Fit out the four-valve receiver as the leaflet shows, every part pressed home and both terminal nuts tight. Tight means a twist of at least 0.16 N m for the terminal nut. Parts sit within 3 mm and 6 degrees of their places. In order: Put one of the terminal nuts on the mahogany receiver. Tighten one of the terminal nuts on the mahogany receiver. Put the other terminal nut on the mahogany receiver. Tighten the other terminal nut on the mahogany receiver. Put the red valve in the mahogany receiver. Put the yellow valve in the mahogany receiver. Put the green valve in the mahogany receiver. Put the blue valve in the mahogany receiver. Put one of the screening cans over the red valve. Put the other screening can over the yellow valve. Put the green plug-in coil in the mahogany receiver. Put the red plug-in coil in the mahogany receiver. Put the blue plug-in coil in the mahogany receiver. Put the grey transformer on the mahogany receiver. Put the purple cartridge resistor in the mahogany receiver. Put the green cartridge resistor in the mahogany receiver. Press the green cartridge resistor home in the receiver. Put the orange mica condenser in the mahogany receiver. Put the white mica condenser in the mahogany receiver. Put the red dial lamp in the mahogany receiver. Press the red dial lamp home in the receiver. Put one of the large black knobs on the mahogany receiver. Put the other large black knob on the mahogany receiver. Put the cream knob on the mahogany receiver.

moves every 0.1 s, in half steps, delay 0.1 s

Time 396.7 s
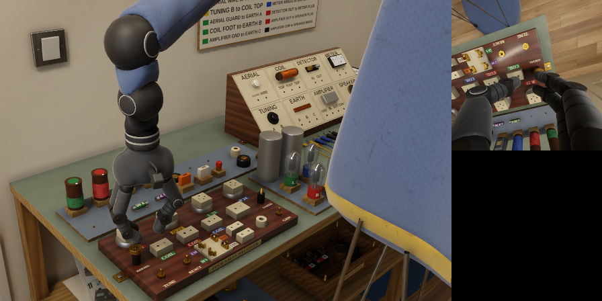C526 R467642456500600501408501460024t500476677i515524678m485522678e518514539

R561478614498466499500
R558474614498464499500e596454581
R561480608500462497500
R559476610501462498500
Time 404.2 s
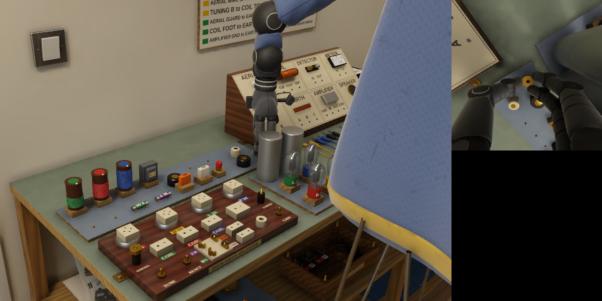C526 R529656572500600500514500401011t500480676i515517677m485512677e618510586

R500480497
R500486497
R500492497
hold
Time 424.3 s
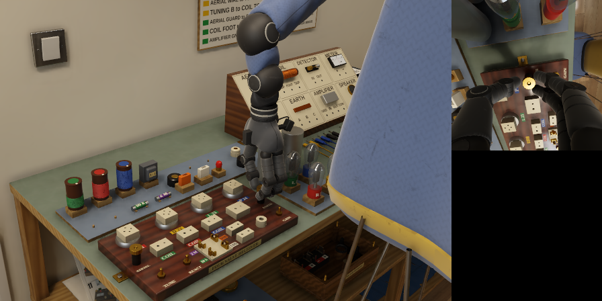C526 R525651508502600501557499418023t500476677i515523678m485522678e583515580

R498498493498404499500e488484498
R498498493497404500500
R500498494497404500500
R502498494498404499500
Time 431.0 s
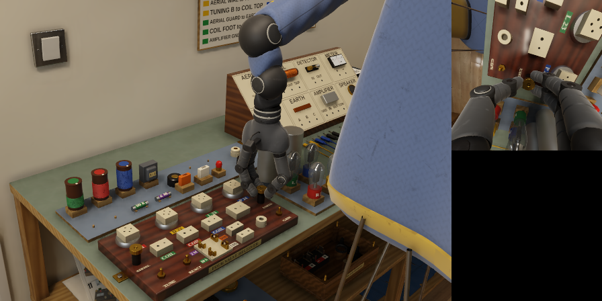C526 R526651507502600501418501557012t500482676i515516678m485518678e590528581

Rt500497500i500503500m500503500
Rt500497500i500504500m500504500
Ri500503500
Rt500498500i500503500m500501500
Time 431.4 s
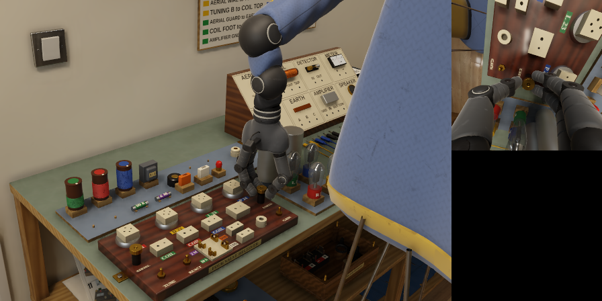C526 R526651507502600501418501557018t500479677i515520678m485521678e589526581

hold
Rt500498500e500486503
R500496497e494480500
R500496497e497486500
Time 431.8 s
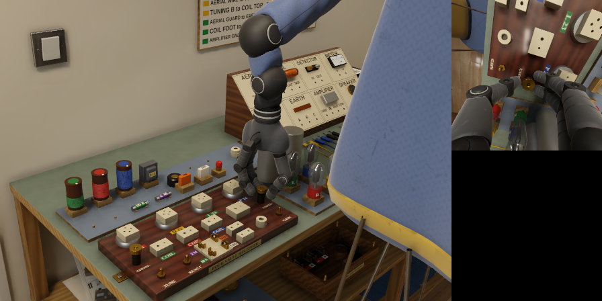C526 R526651507502600501418501557023t500477677i515522678m485523678e588525581

R503498497500498500500e504494501
R501498498498468499500e507494504
R500498500498428499500
R500498500498408499500e500486503
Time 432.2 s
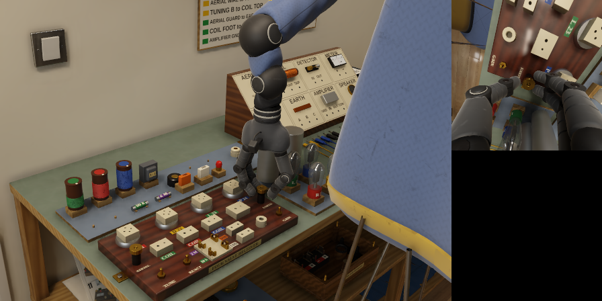C526 R526651507502600501409502542024t500476677i515522678m485523678e587522581

R500496500497404500500
R499496502496404499500e500480500
R502498501497408497500
R499498502498410499500
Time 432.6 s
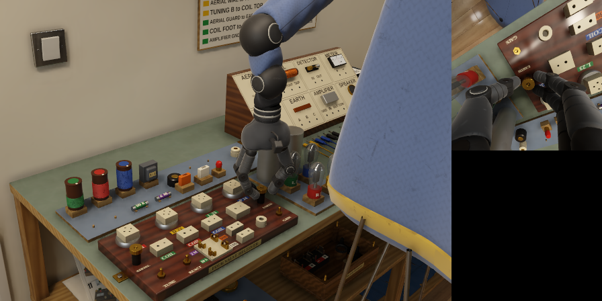C526 R526651508503600501404503472024t500476677i515522678m485523678e586519581

R497498500497410500500e513506503
R497498500497408500500
R498498499498404499500
R497496497498404499500e490482499
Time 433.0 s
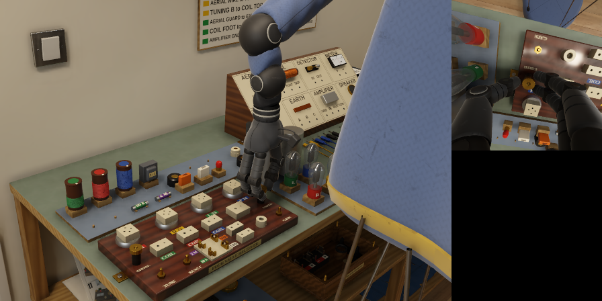C526 R526652509502600501444502417024t500476677i515522678m485523678e586518581

R495498496497404500500
R495498496497404500500e494484498
R497496497498402499500
R497496497498404499500
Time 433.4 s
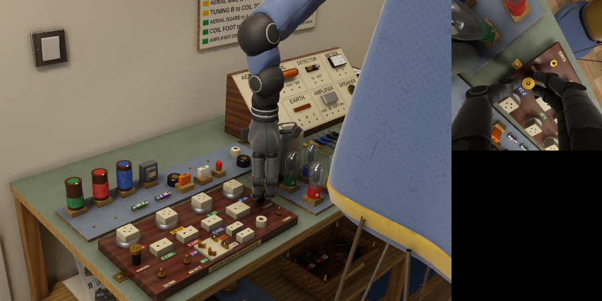C526 R525651509502600501514501401024t500476677i515522678m485522678e583515580

R498500496497404500500e496484499
R497498495497404500500
R497496495498404499500
R497496495498404499500
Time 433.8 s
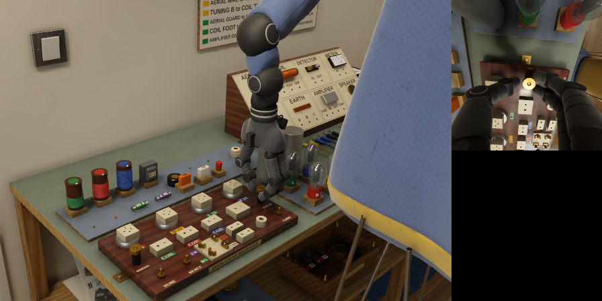C526 R524652508502600501576499435024t500476677i515523678m485522678e580511580

R500498494497404500500e491480498
R501498493496404499500
R501498493497404500500
R500498494497404500500e488484495
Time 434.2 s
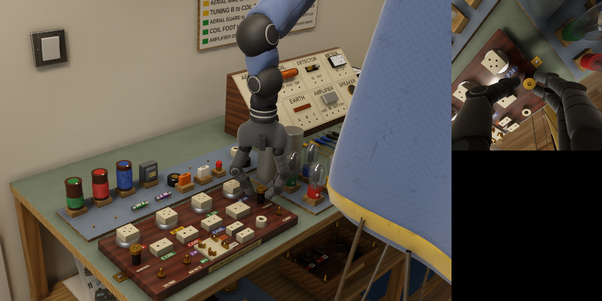C526 R524651508502600501600498502024t500476677i515523678m485522678e577507578

R502498494498404499500
R500496494498404499500
R502498494498404499500e494482498
R503498497497404500500
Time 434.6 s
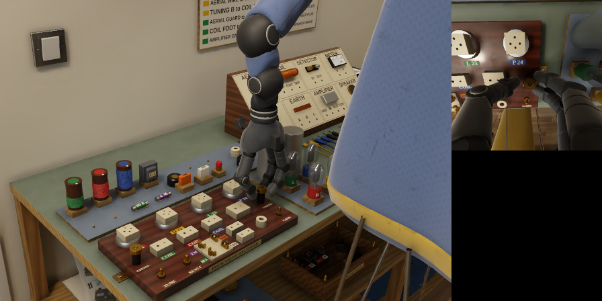C526 R524652507502600502573497568024t500476677i515523678m485522678e573503577

R504498495496404499500e491476495
R505496497497404497500
R501496496498404499500
R503498497497404500500
